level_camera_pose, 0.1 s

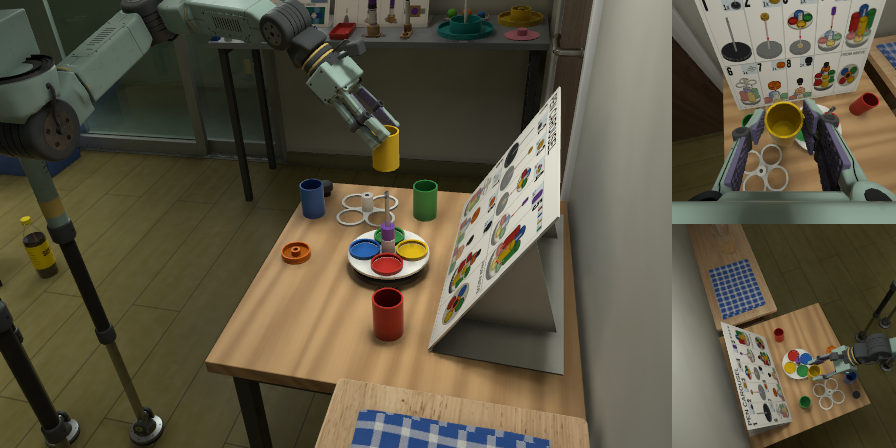R 50 439 949, 64 68 -36, -48 -1 -88, 46. Camera 662, -4 56 83, 100 7 0
R513610487564568464452499412046

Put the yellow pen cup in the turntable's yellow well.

R517614476567567469458500409037
